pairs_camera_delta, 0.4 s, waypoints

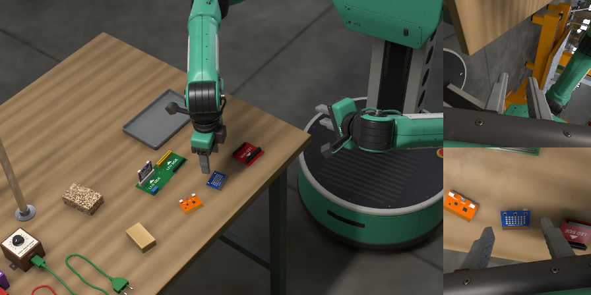R -29 28 1847, 6 68 73, 27 -71 65, 63. L 243 -77 1759, -42 -22 88, -33 -87 -37, 26. Camera 1427, -6 -69 -72

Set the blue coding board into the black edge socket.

R: position x=+2 y=+23 z=+19 rotation rx=-0.1 ry=+5.6 rz=+6.0 | L: position x=-6 y=-8 z=-3 rotation rx=+4.7 ry=-3.6 rz=+4.7
